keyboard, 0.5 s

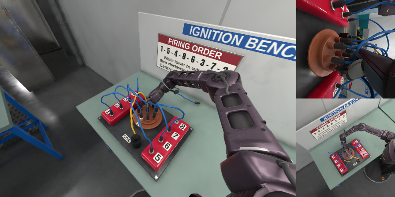R -1 485 444, -63 73 29, -38 3 -92, 3, tips 13 28 104, 13 50 105, 6 37 53, -8 36 47, -18 35 43. Base. Camera 1424, 0 71 70, 100 0 0

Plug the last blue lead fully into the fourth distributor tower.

> a1 r17 w1 k1 e2 j2 z6 thumb -3 -29 11 index -5 29 12 middle 0 0 6 ring 0 -1 8 little 0 -3 9
